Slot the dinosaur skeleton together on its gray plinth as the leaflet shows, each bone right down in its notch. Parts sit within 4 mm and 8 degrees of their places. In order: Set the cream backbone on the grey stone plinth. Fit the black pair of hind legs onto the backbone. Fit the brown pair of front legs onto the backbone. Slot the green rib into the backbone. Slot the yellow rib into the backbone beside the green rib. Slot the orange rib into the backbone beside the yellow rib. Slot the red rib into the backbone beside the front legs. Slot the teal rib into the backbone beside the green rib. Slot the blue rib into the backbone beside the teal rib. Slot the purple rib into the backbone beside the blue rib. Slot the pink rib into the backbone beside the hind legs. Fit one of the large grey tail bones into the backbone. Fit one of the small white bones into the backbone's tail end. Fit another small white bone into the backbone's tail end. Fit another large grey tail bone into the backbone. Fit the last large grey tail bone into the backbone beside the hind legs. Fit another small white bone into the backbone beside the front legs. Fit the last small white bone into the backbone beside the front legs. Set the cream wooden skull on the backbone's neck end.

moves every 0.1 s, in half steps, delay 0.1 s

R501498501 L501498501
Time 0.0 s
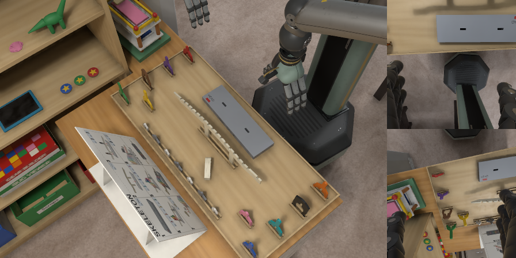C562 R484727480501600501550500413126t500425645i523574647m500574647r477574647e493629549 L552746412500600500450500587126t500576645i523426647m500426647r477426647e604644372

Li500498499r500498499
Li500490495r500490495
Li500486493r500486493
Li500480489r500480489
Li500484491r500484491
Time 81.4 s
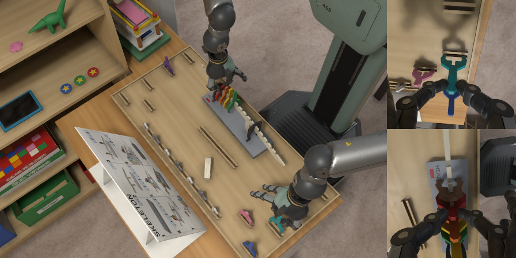C562 R510781440509600498582494557011t500487645i523579645m500516647r477579645e496678509 L547778327484599494558504419009t500514644i523408638m500488646r477404635e628686345

Rt500499500m500500499 L477422595500548500500r500507504
R500496503t500497500m500502500 L474434608500554500500i500503502r500507504
R498476504499500498500t500490500i500508496m500507500r500508496 L473446616500558500500i500503502r500507504e473462524
R492454509496504498500t500487500i500514492m500511500r500513492 L472454618500562500500r500507504e465462527
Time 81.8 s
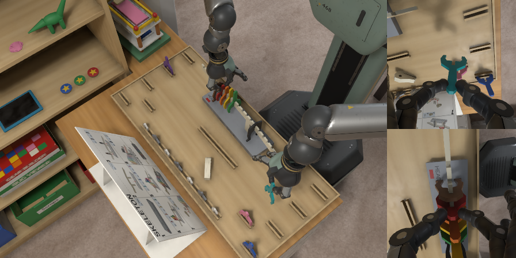C562 R510781440509600499582493557014t500485645i523579645m500517646r477579645e496678509 L542763347483598499525504403009t500514644i523411640m500488646r477413640e627678348

R471448528496520498500t500486500i500514492m500512500r500517489 L473460619502564499500r500507504e459468529
R449454549496540498500t500489500i500511492m500509500r500515489e502490574 L471464620502564499500r500507503e454472533
R436468562493552498500i500509493r500511491e500504588 L470470622500562500500e448474537
R432482562492558499500i500508493r500507494e500516588 L470474622501562502500e445476540
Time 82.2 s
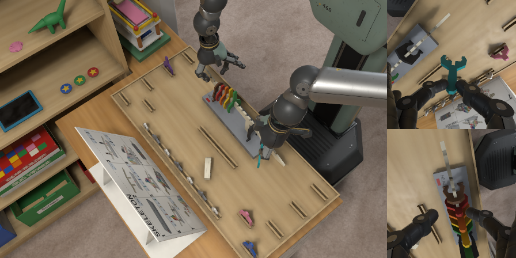C562 R502770447509599493592494539040t500471645i523594636m500529646r477597634e496675520 L535754373484599507477504403009t500514644i523413641m500488646r477421644e619670354

R435494560493562500500i500509492r500504497 L471482623503562500500e439482545
R438500558493564500500 L471490623503562500500e433486551
R440502553493562500500i500505496r500501499 L471500623500556500500e429492555
R440506553492562503500i500503498 L473510616500550500500e430498556
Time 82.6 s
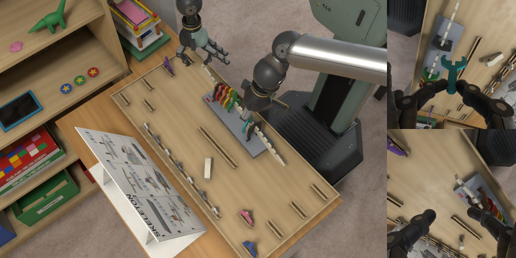C562 R487770459505599484600494494044t500469645i523599632m500530646r477602629e497679540 L528751400490598514436504423009t500514644i523413641m500488646r477423645e607665364

R441510555494562505500i500504496 L479526597503540500500e440508546
R443514554494562505500i500502498 L486538571503530500500
R442520552494560505500 L495538536501514502500
R442528552496560505500i500504497 L500534513501504502500
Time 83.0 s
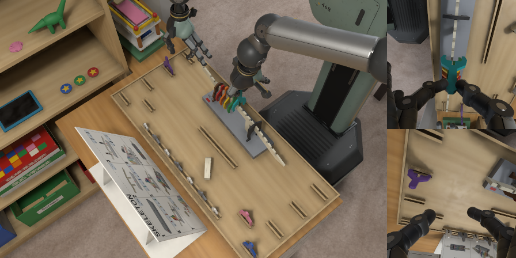C562 R473773471493598479586495450044t500468645i523600631m500530646r477602629e499686554 L522758419494598516418504443009t500514644i523413641m500488646r477423645e594666374

R447536549496554505500 L502520503
R458540540496540505500i500502498e502536519
R475540527498522504500e498530507
R488532514e497522502
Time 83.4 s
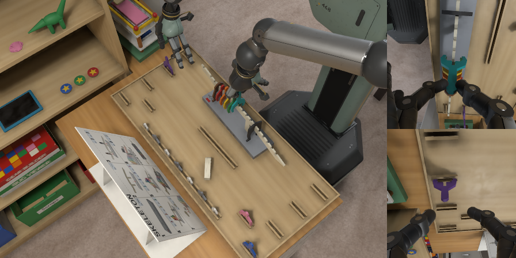C562 R462781481483597481563495423044t500468645i523603629m500530646r477602629e500694561 L522762420494598517417504444009t500514644i523413641m500488646r477423645e591668374

R497516502e496516498 L503498498
R502504499501500502500e496506495
hold
hold
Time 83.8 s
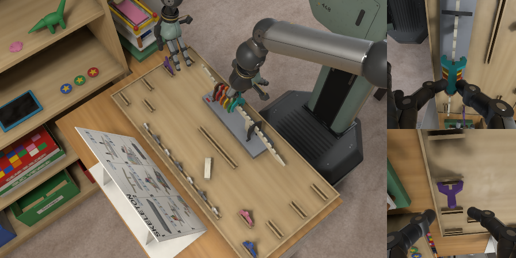C562 R461785481482597481562496422044t500468645i523603629m500530646r477602629e500697561 L522761420494598517417504444009t500514644i523413641m500488646r477423645e591668374

hold
hold
R504498499 L504500499
R506498498
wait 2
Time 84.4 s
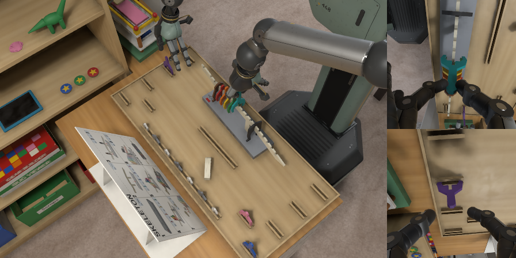C562 R461785481482597481562496422044t500468645i523603629m500530646r477602629e500697561 L522762420494598517417504444009t500514644i523413641m500488646r477423645e592668374

hold
L504504499
L507510500
L506516501
L503520500
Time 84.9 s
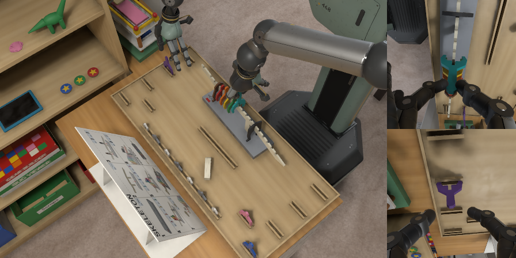C562 R461785481482597481562496422044t500468645i523603629m500530646r477602629e500697561 L523763420494598517417504444009t500514644i523413641m500488646r477423645e591669374

L503522500
L503520500
L504516499
L504512499
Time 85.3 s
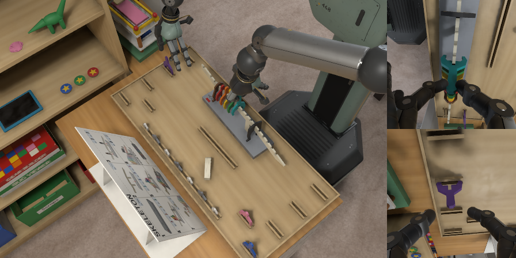C562 R461785481482597481562496422044t500468645i523603629m500530646r477602629e500697561 L523768420494598517417504444009t500514644i523413641m500488646r477423645e590672373

L503510498
L502506499
hold
L503500500
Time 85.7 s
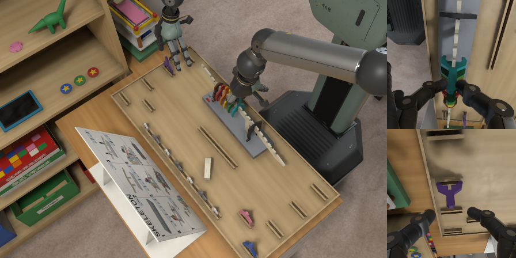C562 R461785481482597481562496422044t500468645i523603629m500530646r477602629e500697561 L523770420494598517417504444009t500514644i523413641m500488646r477423645e589673373

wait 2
Lt500491496m500514494
L503498500501500502500t500497499m500505498
Lt500501500m500499500
hold
